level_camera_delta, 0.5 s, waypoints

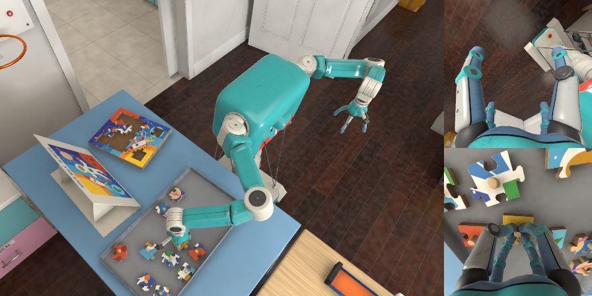R -109 1246 420, -1 100 1, 0 -1 100, 10, tips 0 -12 123, 11 0 124, 0 12 124, -12 0 124. L 633 1066 917, 0 100 0, -65 0 -76, 126, tips 0 73 123, 73 0 123, 0 -73 123, -73 0 123. Base. Camera 1277, 4 82 58, 100 -5 0

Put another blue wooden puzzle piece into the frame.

R500485500500500500490t500507496i486500493m500487493r513500493
